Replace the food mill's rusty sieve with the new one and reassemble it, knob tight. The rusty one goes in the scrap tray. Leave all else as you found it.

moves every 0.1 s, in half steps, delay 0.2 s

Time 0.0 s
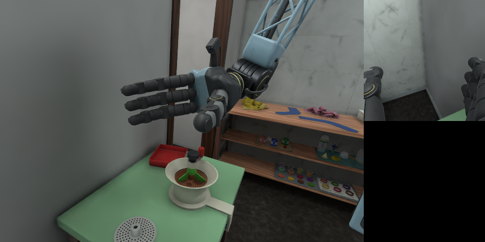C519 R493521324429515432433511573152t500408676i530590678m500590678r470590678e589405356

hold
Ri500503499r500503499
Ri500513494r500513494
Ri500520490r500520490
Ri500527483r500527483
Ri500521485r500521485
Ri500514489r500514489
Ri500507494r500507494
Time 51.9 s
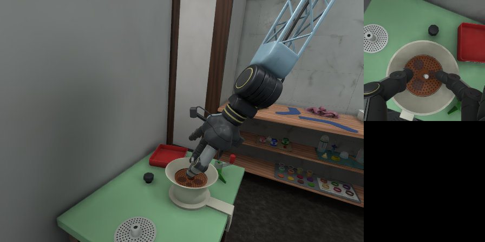C519 R513574371453587513518495598041t500467676i530622659m500531678r470625657e605415377

R501534502m500495500
R501528502t500505500i500503497m500495500
R500518500t500505500m500495500
Rt500505500m500495500
Rt500504500m500495500
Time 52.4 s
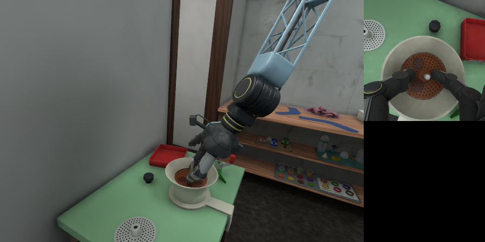C519 R513580371453587513518495598029t500473676i530621660m500524678r470625657e603422385

Rt500504500m500495500
Rt500504500m500495500
Rt500504500m500495500
Rt500501500m500499499
Rt500507497i500502498m500489495r500497503
Rt500513494i500498501m500478490r500493506
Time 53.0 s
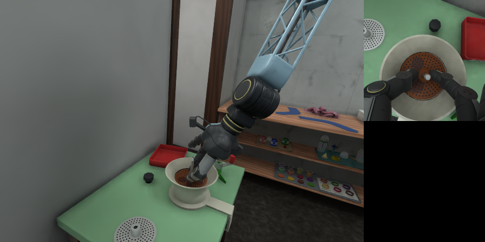C519 R513580372453587513518495598018t500478676i530621660m500519679r470625657e603422385

Rt500518493i500495504m500472487r500493506
Rt500517493i500494505r500492506
Ri500495504r500492506
Ri500496503r500492506
Rr500492505
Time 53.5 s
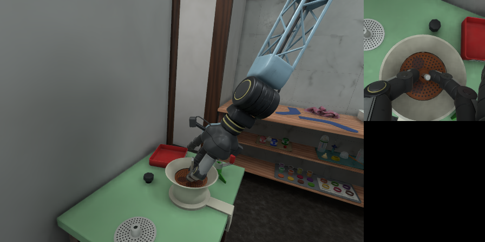C519 R513581372453587513518495598014t500479675i530613667m500517677r470616664e603422385

Ri500498501r500492505
R502490499i500498501r500492505
R502474499r500492505
R502456499t500517493i500496502r500494503
R499446498
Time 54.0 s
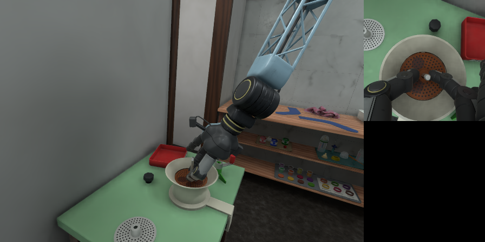C519 R513580372453587513518495598014t500479675i530608670m500517677r470604672e604420383

R499442498i500495503
R502442499i500495502r500497501
R503444501
R501446502i500497501r500497501
R496454510499502498500i500495502r500498501
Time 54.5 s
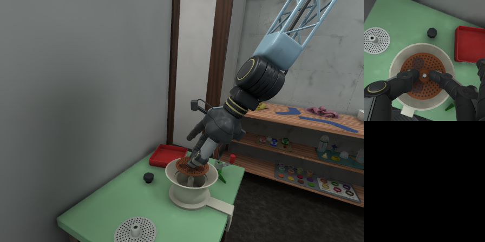C519 R513566372453587513518495598014t500479675i530600674m500517677r470597675e609407364

R490470523499504498500
R484482536500506500500
R478494558501516502500e477506490
R473512579502528499500e468520528
R465530591502540499500e455534548
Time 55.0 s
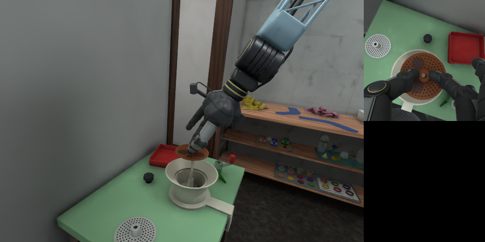C519 R511558377453587514521495598014t500479675i530595676m500517677r470595676e606402349

R462536593500550500500
R463538592501556502500
R463542592502560499500
R462548593502560499500
R461550591503556501500
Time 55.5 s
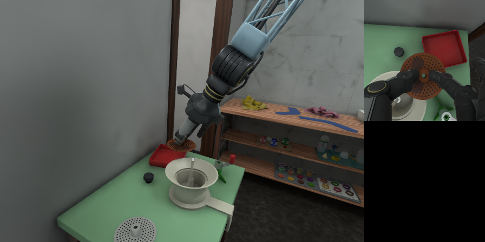C519 R503566399462587531557496582014t500479675i530595676m500517677r470595676e592413361

R466550587503546501500
R468552582503536501500
R475548566503522501500
R484540545503512501500
R492522523
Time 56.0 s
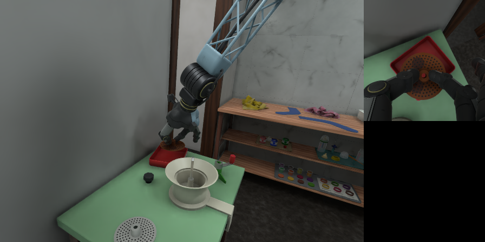C519 R495579421478588543584495553014t500479675i530595676m500517677r470595676e577428372

R497508508
hold
hold
R498512501
R496528501
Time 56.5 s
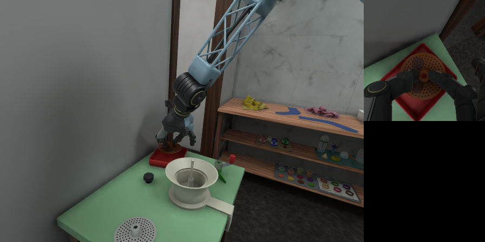C519 R493584426479587544586495551014t500479675i530595676m500517677r470595676e575431374

R496540501
R498538501
R502536499
R502532499
R499520498
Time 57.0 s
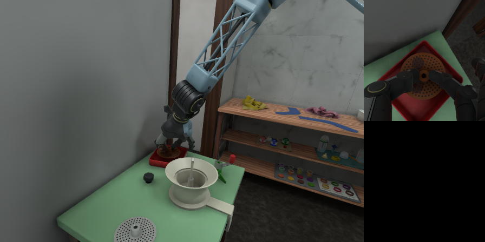C519 R493591426479587544586495551014t500479675i530595676m500517677r470595676e570436375

hold
R500498500
hold
hold
Rt500509497m500486495
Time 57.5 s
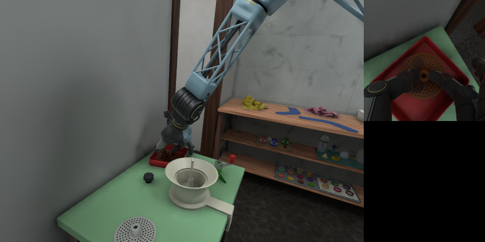C519 R493595426479587545586495551014t500479675i530595676m500517677r470595676e569438376

R500496500t500499500m500499500
Rm500501500
hold
Rt500500499m500500499
R500498500t500499499m500500499
Rt500495500i500502499m500504500r500502499
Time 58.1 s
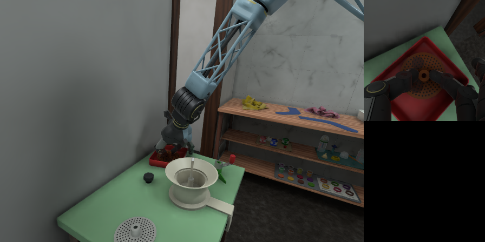C519 R493595426479587545586495551019t500478675i530595676m500519678r470595676e569438375

R502496499t500490500i500515492m500511500r500516492
R502496499t500491501i500517491r500519489
R500496500t500495501i500516490m500506501r500516490
R500496500i500515489r500512491
R500494500i500512490r500512491
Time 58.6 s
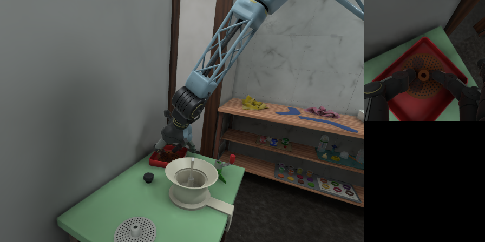C519 R493594426479587545586495551037t500469675i530609669m500529678r470610668e569437375

R500484500i500509493
R499474498r500505495
R498462484498498501500r500502498
R497454465498494501500
R493450438500486500500
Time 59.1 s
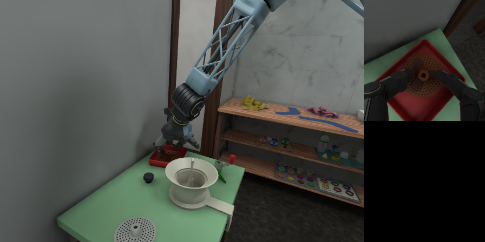C519 R493591426479587545586495551038t500468676i530624657m500530679r470623658e571436375

R489454414500476500500
R487462402500466500500
R488468399498458501500
R489474401498450501500
R489478401498446501500
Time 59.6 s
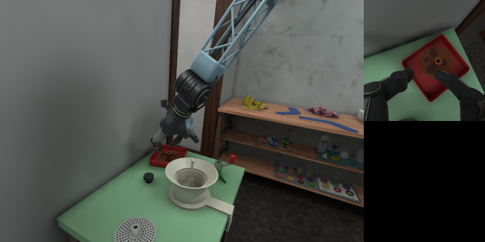C519 R490579407470587539575495566038t500468676i530624657m500530679r470624657e578424365

R490484405496442501500
R489486407496442501500
R489490412496442501500
R486492411496442501500
R487498413496440501500
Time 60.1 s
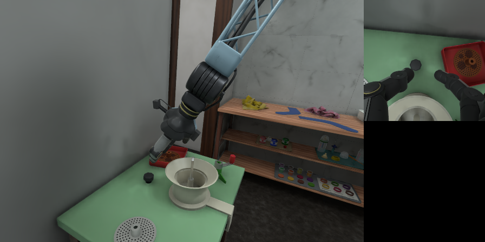C519 R486574382455587520535497593038t500468676i530624657m500530679r470624657e583418361

R488500410496440501500
R486506406496442500500
R482510402496446500500
R482520400496450500500
R484532405498456501500
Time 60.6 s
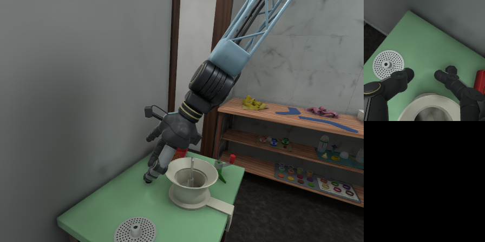C519 R482574358451587494485498599038t500468676i530624657m500529679r470624657e581418360

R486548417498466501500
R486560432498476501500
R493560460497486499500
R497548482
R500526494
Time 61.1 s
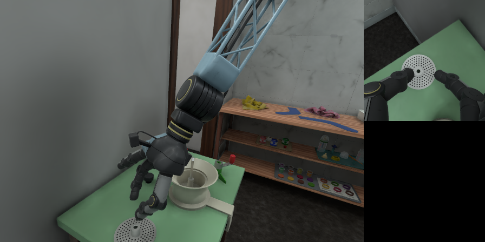C519 R479585337455587478455500589038t500468676i530624657m500529679r470624657e571429366

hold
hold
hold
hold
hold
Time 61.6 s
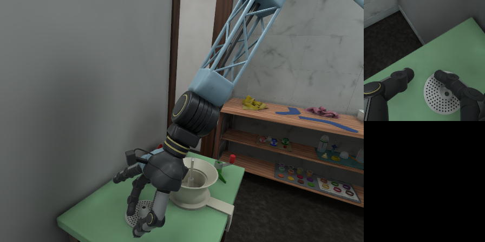C519 R478589335456587477454500589038t500468676i530624657m500529679r470624657e570432369

R502490510502496499500
R504480520503490497500
R502478532505482491500
R502486538508476488500e477474415
R503494544509470486500e475488430
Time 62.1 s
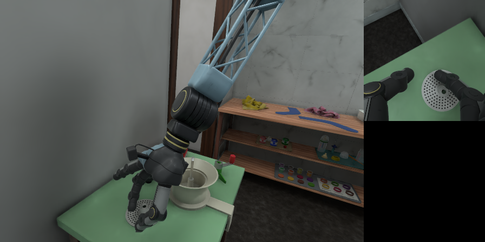C519 R479587339459588476449500586038t500468676i530624657m500529679r470624657e569428361

R507502551513466484500e472502445
R505506552513466484500
R503516540512476487500
R503520529508486493500
R503516512
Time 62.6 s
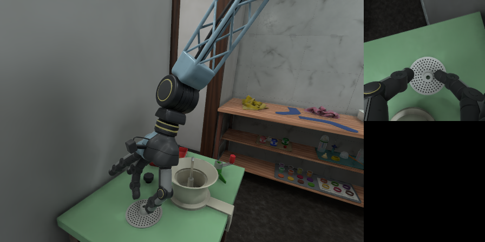C519 R480588350477594476428500570038t500468676i530624657m500529679r470624657e563429349

hold
hold
hold
hold
R499512498t500503500m500496500
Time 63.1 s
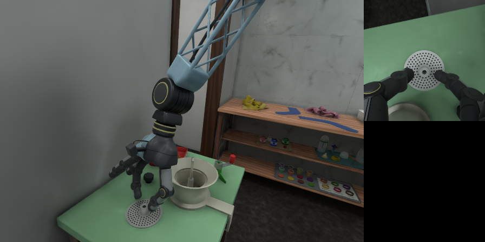C519 R481590352478595477426500568038t500468676i530624657m500529679r470624657e561430349

R499524496t500505500m500494500
R499532496t500505500m500494500
R499530498t500505500m500494500
R500518500t500505500m500494500
Rt500505500m500494500
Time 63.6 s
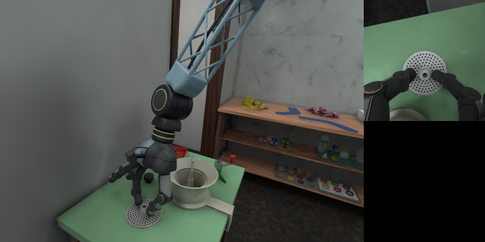C519 R480595351478595477426500568027t500473676i530624657m500523679r470624657e558433350

Rt500505500m500499499
Rt500505500
Rt500503499m500492498
Rt500508497i500494505m500482494r500494505
Rt500508496i500493506m500480493r500493506
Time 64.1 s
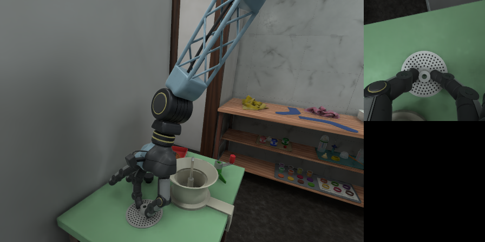C519 R480596351478595477427500568019t500479676i530624657m500520678r470624657e558434351

Rt500511496i500492506m500481493r500492506
Ri500492506r500492506
Rt500512496i500492506r500492506
Ri500492505m500481492r500492505
Rt500512495i500492505r500492505
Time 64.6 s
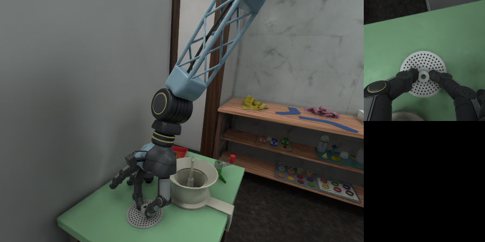C519 R480596351478595477427500568016t500478676i530613666m500517678r470613666e558434351

Rt500513495i500492505m500480492r500492505
R500488500i500492505m500479491r500492505
R500470500i500492505r500492504
R503446501500504500500t500514495i500494503m500478491r500494503
R503424503500510500500i500497501m500478490r500495502
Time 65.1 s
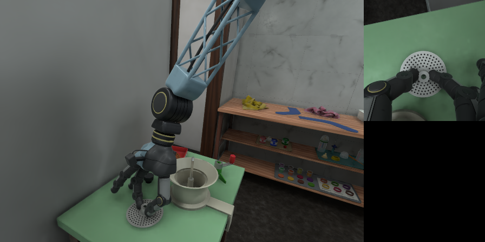C519 R480594351478595477427500568015t500479676i530601674m500517678r470601674e559433350

R505408502500520500500t500516494m500475489r500496502
R510398503500532500500t500518493i500498501m500472487
R516396507500542500500t500518492i500497501m500471486
R523398510501550497500
R531402518501556497500
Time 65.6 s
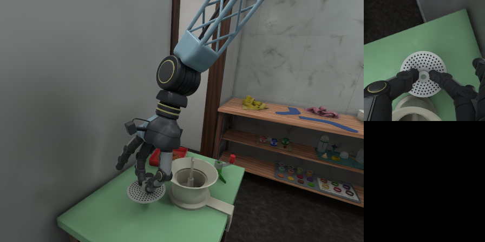C519 R482571352473595482443500582015t500479675i530596676m500517678r470595676e572418339

R542408524502560499500
R555424536502560499500
R569444544499558498500
R576472550499552498500
R582498554501546497500e536480477
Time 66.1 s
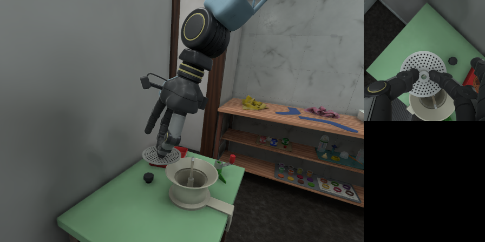C519 R494551360469595497490500599015t500479675i530594676m500517678r470595676e590404324

R579522553501536497500
R565540545502524499500
R547546533502514499500
R526542518
R509528505
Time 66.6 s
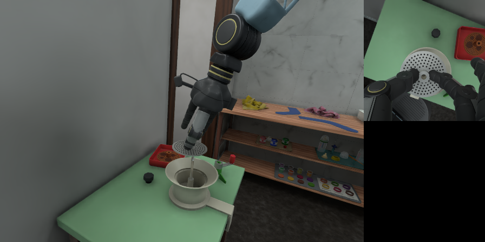C519 R511556371469595505518500598015t500479675i530594676m500517678r470595676e594402325

hold
R501502502
hold
hold
hold
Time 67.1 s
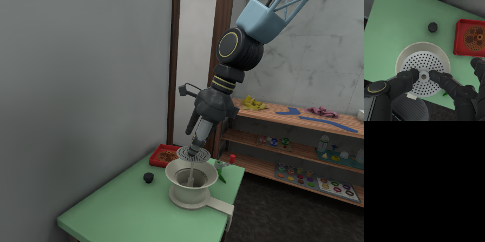C519 R512560372470595506518500598015t500479675i530594676m500517678r470595676e592403326

hold
R499504498501500497500
R497510499503500497500
R497512497
R497510499
R500512500
R500518500
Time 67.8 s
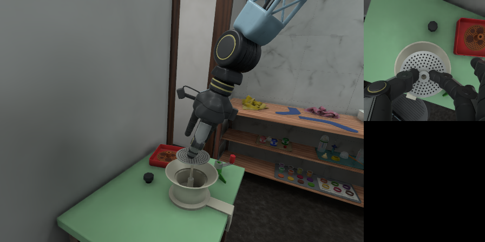C519 R512562372471595507518498598015t500479675i530594676m500517678r470595676e590404325

R500530500
R501540502
R500546500
R500548500
R500548500
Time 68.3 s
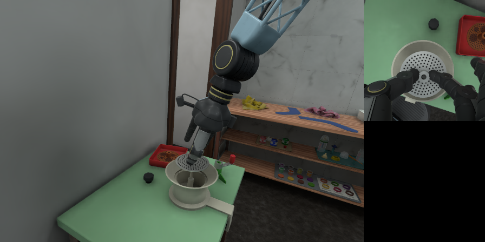C519 R512569372471596507518498598015t500479675i530594676m500517678r470595676e585407330

R500546500
R500538500
R500528500
R500516500
R500504500
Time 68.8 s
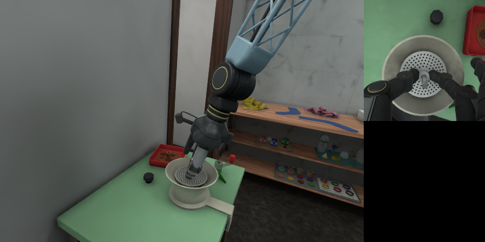C519 R512580372471596507518498598015t500479675i530594676m500517678r470595676e579412339

hold
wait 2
Rt500509497m500485494
Rt500501500m500499500
Rt500499500m500501500
hold
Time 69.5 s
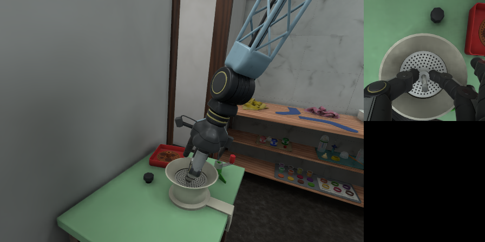C519 R512581372471595507518498598015t500479675i530594676m500517678r470595676e579413340

R500502500t500499500
Rm500500499
Rt500495500i500502499m500504500r500502499
Rt500489500i500515492m500511500r500516492
Rt500483500i500517491m500513500r500519489
Rt500480500i500516490m500512500r500516490
Rt500482500i500515490m500507500r500512491
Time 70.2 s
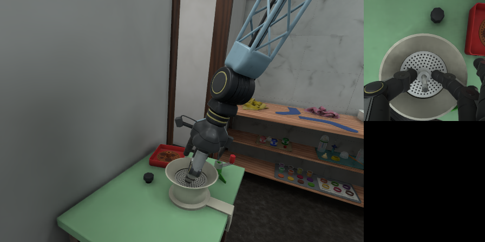C519 R512581372471595507518498598036t500470675i530606671m500528678r470608670e579413340

Rt500487500i500512491r500512491
R500490500i500509493
R500470500t500498500i500505496r500505495
R500446500t500503501i500503497r500502498
R501428502t500508501
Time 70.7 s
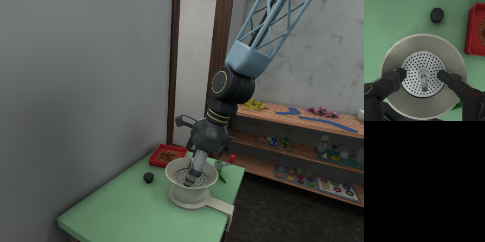C519 R512579372471595507518498598059t500453675i530623658m500535678r470623659e580411338

R501422502t500509501
R503422503t500507500
R513438512500498500500
R531460529501496504500
R542486541500494506500e539486528
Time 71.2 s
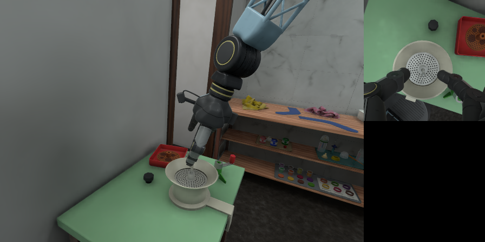C519 R513561372471595507518498598050t500462676i530624657m500535678r470624657e591403326

R547502544501492508500e531492539
R544512541499490509500e525498546
R544518541499490509500e523500551
R542522539499490509500e517504554
R540524536500490511500e512506551
